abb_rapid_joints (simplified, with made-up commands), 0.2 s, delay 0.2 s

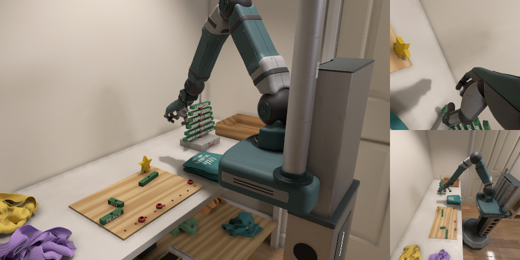R joints 18 29 119 -12 -33, 582 -178 931, 8 -37 -93, 99 13 3, 23, tips 16 20 107, 17 72 108, 6 44 75. Torso joints 647. Base. Camera -283 837 1371, 57 -75 -33, -80 -61 0
MoveAbsJ [18.2,29.3,119.0,-12.0,-33.2], v10, fine, tool0;
g_MoveTo 23.2;
Set_thumb [16.2,19.7,106.7];
Set_index [16.6,72.0,107.8];
Set_middle [6.1,43.7,74.6];
Set_torso [647.0];
Set_base [0.0,0.0,0.0];

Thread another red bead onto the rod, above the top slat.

MoveAbsJ [9.4,28.3,129.5,-19.2,-26.3], v300, fine, tool0;
g_MoveTo 18.6;
Set_thumb [17.0,23.3,105.3];
Set_index [17.7,66.6,106.2];
Set_middle [6.1,43.8,71.9];
